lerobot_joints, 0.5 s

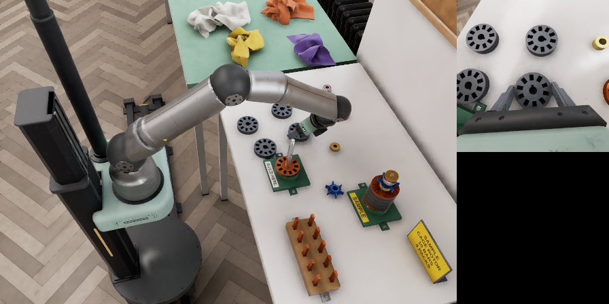R joints 12 45 13 79 18 72 55, 606 59 21, -22 45 -87, 90 43 0, 76. Torso joints 440. Base. Camera 176 -701 976, 14 60 -79, 97 -23 0
{"j1.pos": 12.0, "j2.pos": 45.4, "j3.pos": 12.9, "j4.pos": 79.0, "j5.pos": 18.3, "j6.pos": 71.6, "j7.pos": 54.9, "grip.pos": 69, "t1.pos": 440.0, "forward.pos": 0.0, "left.pos": 0.0, "turn_left.pos": 0.0}

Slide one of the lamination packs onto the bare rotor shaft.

{"j1.pos": 11.8, "j2.pos": 43.5, "j3.pos": 15.6, "j4.pos": 67.0, "j5.pos": 7.9, "j6.pos": 94.1, "j7.pos": 38.6, "grip.pos": 60, "t1.pos": 440.2, "forward.pos": 0.0, "left.pos": 0.1, "turn_left.pos": 0.0}
